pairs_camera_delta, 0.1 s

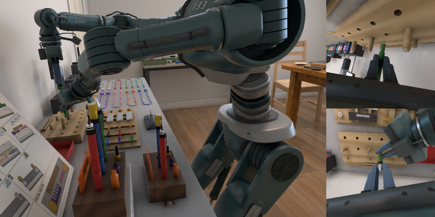R -376 -103 878, 5 95 32, 46 26 -85, 11. L -366 -4 909, -63 42 65, -60 27 -75, 12. Base. Camera 354, -5 -95 -30

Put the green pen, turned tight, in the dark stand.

R: position x=+0 y=+0 z=+0 rotation rx=+0.6 ry=+11.4 rz=+3.7 grip=-11 | L: position x=+0 y=+0 z=-1 rotation rx=+0.3 ry=-0.1 rz=-0.3 grip=-12 | base forward=+0 left=+0 turn_left=+0.0
